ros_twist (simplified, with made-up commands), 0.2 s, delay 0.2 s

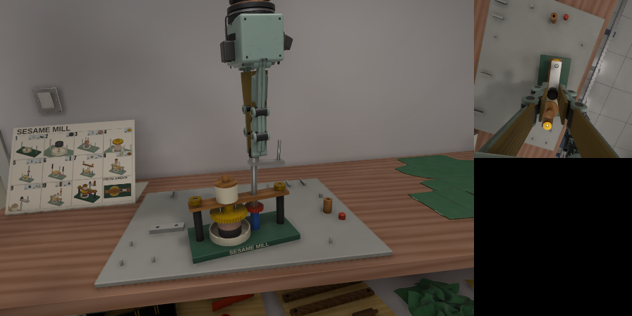R 406 -633 233, 0 0 -100, -99 -17 0, 21. Base. Camera -128 -547 372, 95 -7 -30, -10 -99 -6

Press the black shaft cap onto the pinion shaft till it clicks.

twist: {linear: {x: 0.000, y: 0.000, z: -0.003}, angular: {x: 0.00, y: 0.00, z: 0.00}}
gripper: {position: 0.036}
cmd_vel: {linear: {x: 0.000, y: 0.000}, angular: {z: 0.00}}
